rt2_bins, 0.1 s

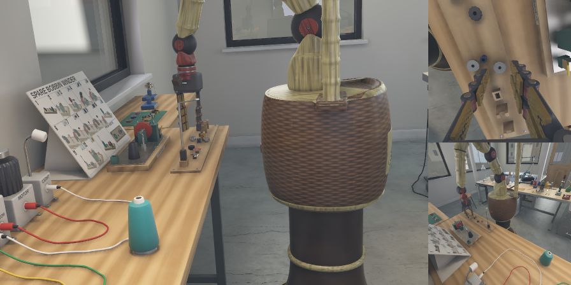R 455 -45 67, 0 1 -100, 100 -9 0, 38. Base. Camera -76 1525 471, 27 -92 -28, -96 -26 -7

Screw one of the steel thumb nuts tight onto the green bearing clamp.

0 128 128 126 128 128 128 189 128 128 128
